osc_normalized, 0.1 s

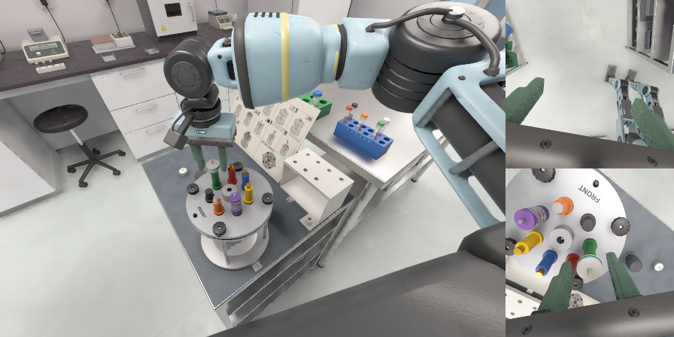R 501 -25 288, 0 0 -100, 37 93 0, 42. L 308 411 386, 0 0 -100, 0 -100 0, 110. Base. Head -16 46. Camera 157 -22 618, 67 -19 -72, -27 -96 0

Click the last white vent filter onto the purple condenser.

[0.000, 0.000, 0.056, 0.000, 0.000, 0.000, 0.24, 0.000, 0.000, 0.000, 0.000, 0.000, 0.000, -1.00, 0.000, 0.000, 0.000, 0.000, 0.000]
